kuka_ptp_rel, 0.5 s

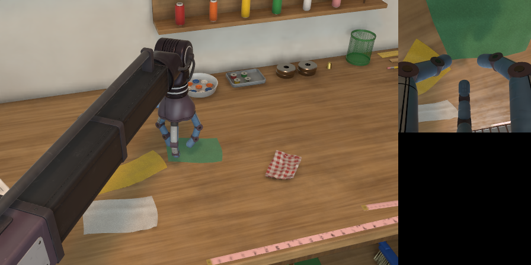R joints -10 193 192 -2 -93 107, 851 132 849, -4 -5 -100, -12 -99 5, 41, tips 0 -29 146, 25 14 147, -25 14 147. Torso joints 614. Camera 84 -362 1580, 69 39 -60, 49 -87 0

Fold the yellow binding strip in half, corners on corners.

PTP_REL {A1 -2.17, A2 -8.1, A3 -8.1, A4 1.13, A5 1.51, A6 37.31}
GRIP(41.2)
